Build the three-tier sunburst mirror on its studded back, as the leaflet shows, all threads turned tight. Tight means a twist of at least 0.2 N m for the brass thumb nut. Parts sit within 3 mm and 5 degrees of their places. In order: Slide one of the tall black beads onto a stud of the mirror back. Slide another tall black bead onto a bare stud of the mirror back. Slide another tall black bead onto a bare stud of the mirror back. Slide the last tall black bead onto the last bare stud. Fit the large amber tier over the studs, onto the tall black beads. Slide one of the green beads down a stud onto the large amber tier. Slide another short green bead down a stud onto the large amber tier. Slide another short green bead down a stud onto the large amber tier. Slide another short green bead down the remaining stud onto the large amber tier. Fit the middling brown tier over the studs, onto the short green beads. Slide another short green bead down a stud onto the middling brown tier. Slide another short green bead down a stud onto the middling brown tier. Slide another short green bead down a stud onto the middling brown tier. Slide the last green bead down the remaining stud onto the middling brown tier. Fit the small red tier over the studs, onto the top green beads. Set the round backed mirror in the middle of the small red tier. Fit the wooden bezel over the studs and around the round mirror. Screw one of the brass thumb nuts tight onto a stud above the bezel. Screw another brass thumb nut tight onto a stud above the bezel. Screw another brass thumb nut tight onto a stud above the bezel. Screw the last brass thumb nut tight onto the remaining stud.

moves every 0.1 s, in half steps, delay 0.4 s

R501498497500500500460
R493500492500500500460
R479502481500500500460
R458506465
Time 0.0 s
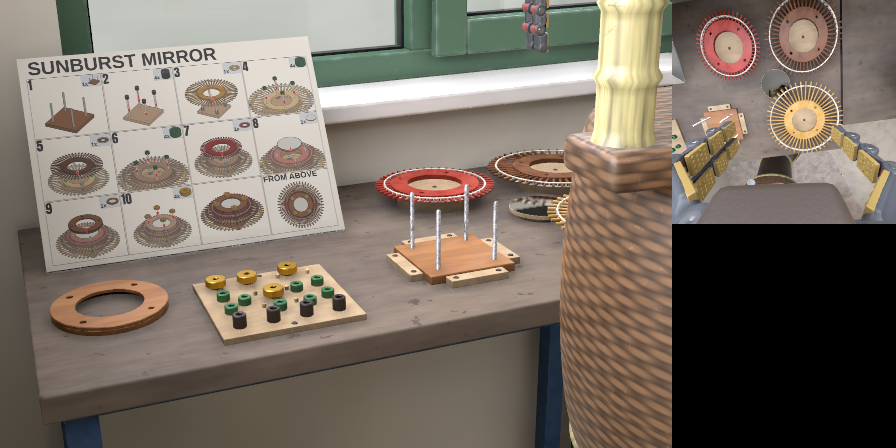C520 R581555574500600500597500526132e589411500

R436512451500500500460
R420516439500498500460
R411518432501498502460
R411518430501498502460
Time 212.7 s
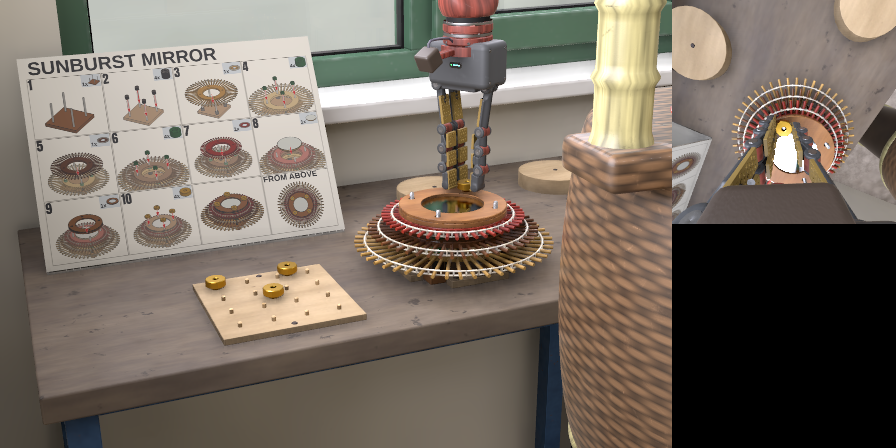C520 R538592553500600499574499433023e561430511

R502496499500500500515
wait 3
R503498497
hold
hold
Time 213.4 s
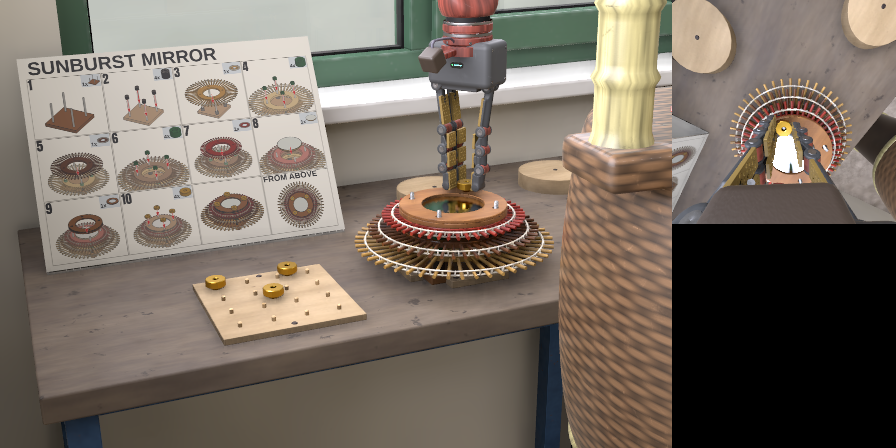C520 R538592553500600499579499439023e561430511

R501494497
R501486497
R497476497501496502500
R477470488501486502500
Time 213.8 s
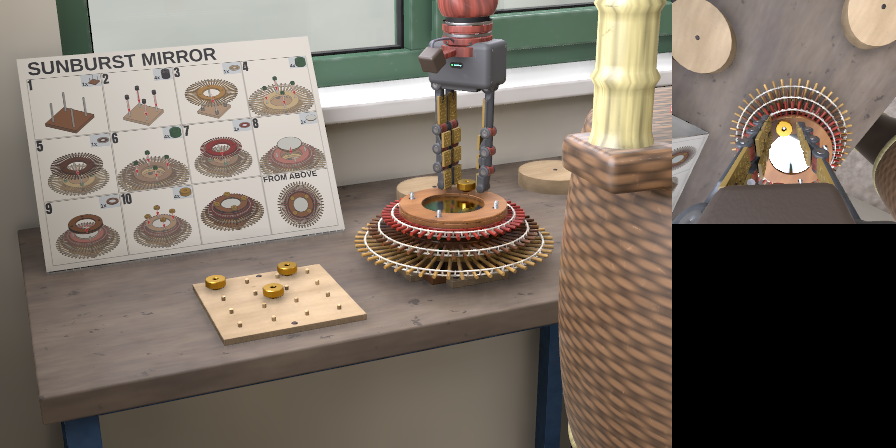C520 R538592553500600499579499439038e561430511

R455472478500470500500
R437482472501450497500
R427492468500434500500
R422498466500424500500
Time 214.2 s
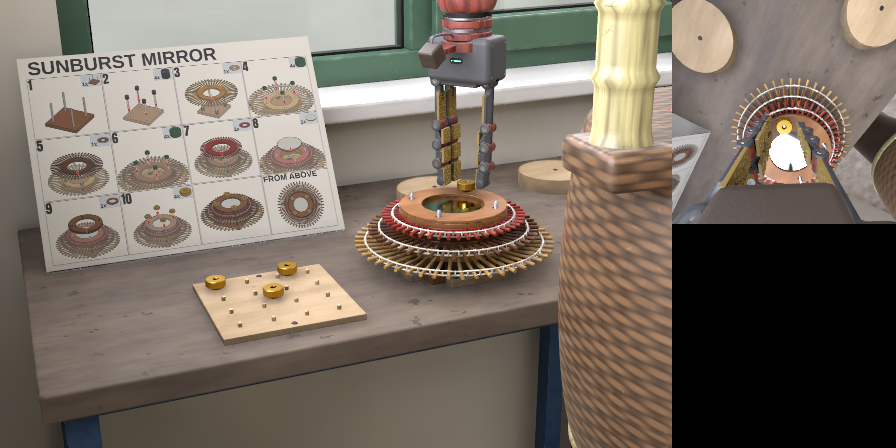C520 R538590553500600499580500440038e561429509

R423498468501422502500
R425498467501420502500
R424498465498420501500
R424500465498422501500
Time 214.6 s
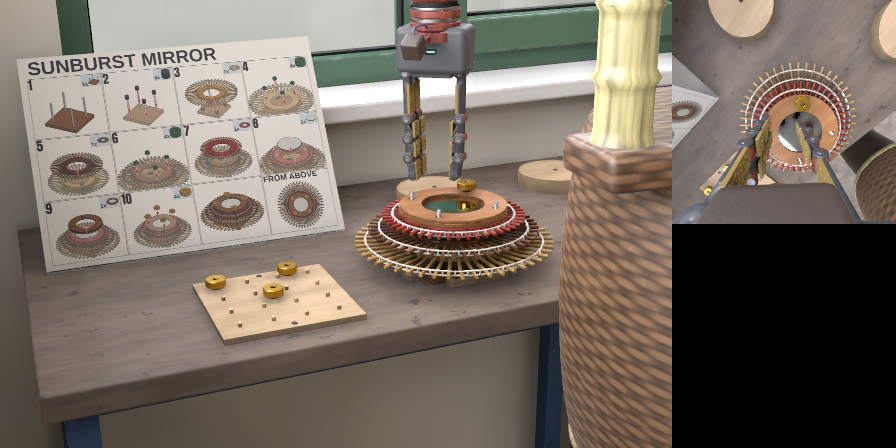C520 R526587548501600500595499469038e555427504

R422498466499422503500
R424498465499422503500
R423498468501422502500
R423498468501420502500
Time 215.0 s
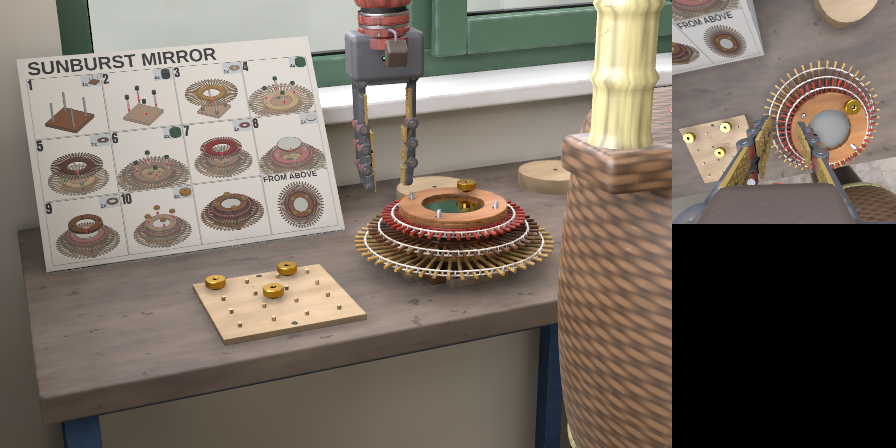C520 R509587541501600500597499525038e546428500

R422498466501420502500
R424498465498422501500
R425498467498422501500
R423500468499422503500
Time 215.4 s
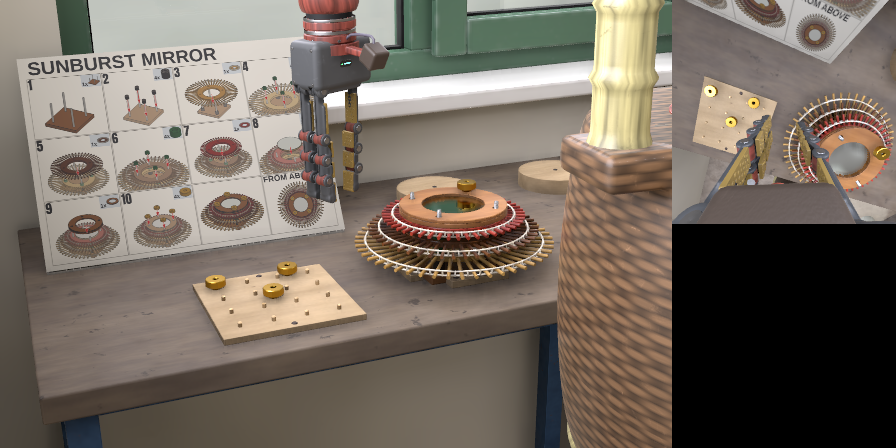C520 R495588535501600500573499568038e537431496

R425506467501422502500
R429522468501422502500
R438538471501426502500
R454556479498442501500
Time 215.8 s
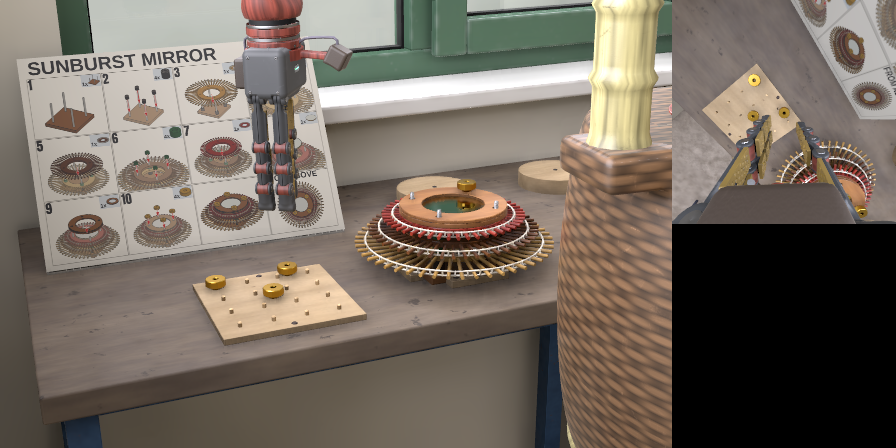C520 R476588528501600500518499598038e529435492

R469566487501460502500
R485566492501480502500
R497556497
R502540499
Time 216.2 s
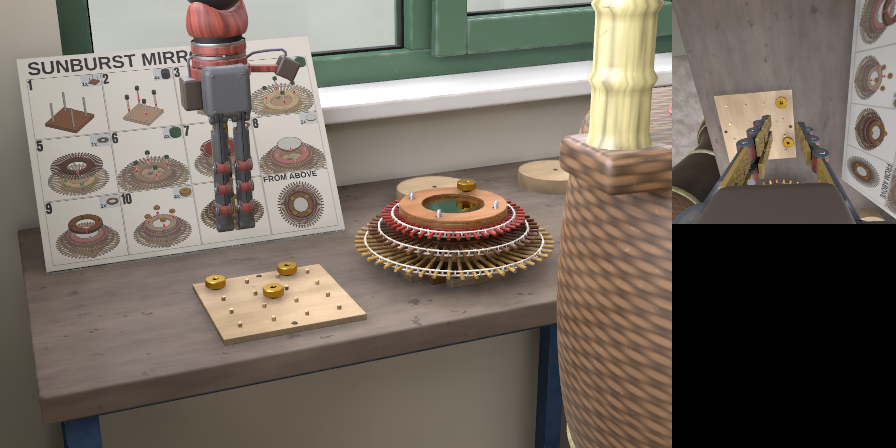C520 R461593521500600501463500593038e519442489

R504528499
hold
R504502499
hold
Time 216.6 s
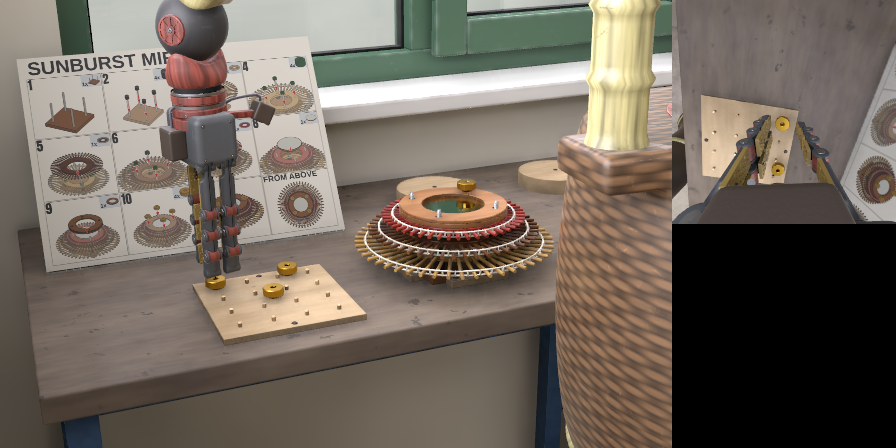C520 R456607519501600500446500584038e512453490

hold
R501496497500500500479
R503496495
hold
